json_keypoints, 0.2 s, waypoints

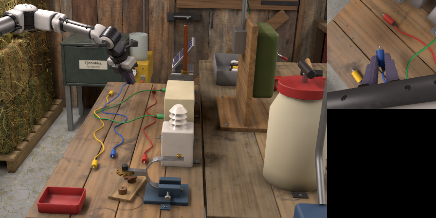R 759 332 74, 29 41 -86, 82 -57 0, 14. Camera 917 -1412 605, -1 94 -35, 100 2 1
{"arm": {"points": [724.9, 282.0, 178.0, 745.2, 341.5, 74.3, 773.3, 322.0, 74.2]}}

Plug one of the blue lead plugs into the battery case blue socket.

{"arm": {"points": [737.2, 196.0, 173.2, 785.0, 234.2, 69.6, 794.8, 216.7, 69.5]}}
